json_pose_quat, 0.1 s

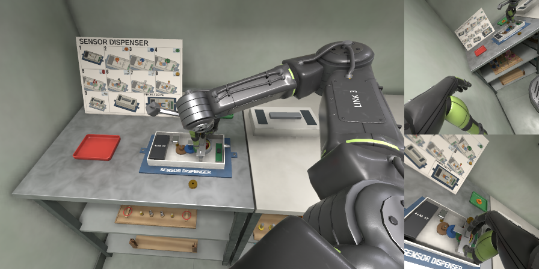R 428 -282 900, 1 1 -100, 67 -74 0, 31, tips 15 24 124, 23 70 125, 6 70 126, -10 40 66, -21 39 60. L 267 415 1075, 0 0 -100, -85 53 0, 96, tips 15 12 123, 21 -106 124, 4 -106 125, -13 -107 122, -28 -104 102. Base. Head -36 45. Camera 86 -47 1340, 57 -41 -71, -59 -81 0
{"right": {"position": [0.428, -0.282, 0.900], "rotation": [0.004, -0.933, -0.360, -0.008], "gripper": 0.031, "thumb": [0.015, 0.024, 0.124], "index": [0.023, 0.070, 0.125], "middle": [0.006, 0.070, 0.126], "ring": [-0.010, 0.040, 0.066], "little": [-0.021, 0.039, 0.060]}, "left": {"position": [0.267, 0.415, 1.075], "rotation": [0.001, 0.487, -0.874, -0.001], "gripper": 0.096, "thumb": [0.015, 0.012, 0.123], "index": [0.021, -0.106, 0.124], "middle": [0.004, -0.106, 0.125], "ring": [-0.013, -0.107, 0.122], "little": [-0.028, -0.104, 0.102]}, "base": [0.000, 0.000, 0.000], "head": [-0.628, 0.788]}

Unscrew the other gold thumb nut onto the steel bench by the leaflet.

{"right": {"position": [0.440, -0.293, 0.898], "rotation": [0.002, -0.980, -0.197, -0.008], "index": [0.023, 0.069, 0.125]}, "left": {"position": [0.268, 0.415, 1.075]}, "head": [-0.625, 0.788]}
